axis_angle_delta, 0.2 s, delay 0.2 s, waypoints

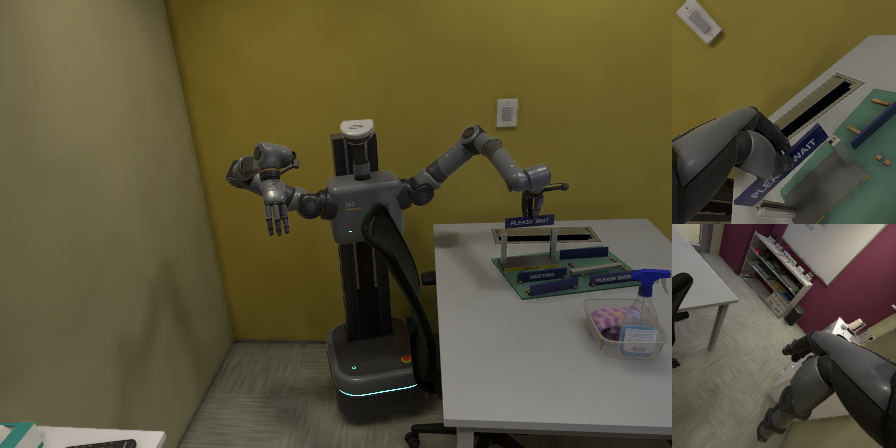R 480 -330 1111, 0 0 -100, 100 0 0, 96, tips 17 -13 122, 29 106 123, 6 107 125, -18 107 121. L 357 563 950, -4 2 -100, 95 -30 -4, 0, tips 17 -39 123, 24 -56 125, 6 -54 124, -13 -51 121. Base. Camera 1985 -307 1722, -92 9 -39, 13 99 -9

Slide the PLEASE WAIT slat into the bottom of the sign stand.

right position: 0.0 0.0 0.0
left position: 0.0 0.0 -1.0; rotation: -0.99 0.12 0.12 2.1; thumb: 0.5 -3.6 -2.0; index: -0.2 2.2 -1.1; middle: 0.0 1.1 -0.6; ring: 0.1 0.6 -0.3
base: 0.0 0.0 0.0
